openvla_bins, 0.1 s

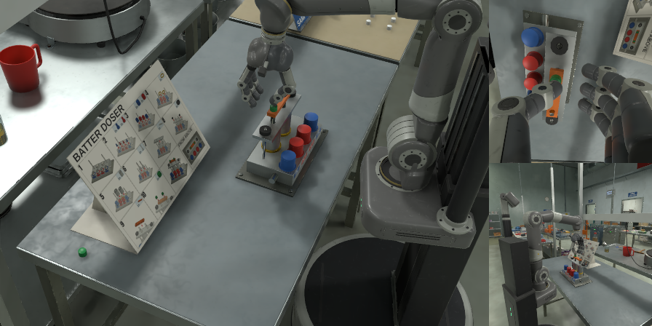R 55 -176 1604, -7 72 69, -95 -27 18, 26, tips 0 -24 175, 30 24 178, 0 25 178, -30 24 178. Base. Camera 2017, 3 -72 -69

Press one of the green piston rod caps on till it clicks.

129 125 124 128 128 128 64 128 128 128 128 128 128 128 128 128 128 128 128 128 128 128
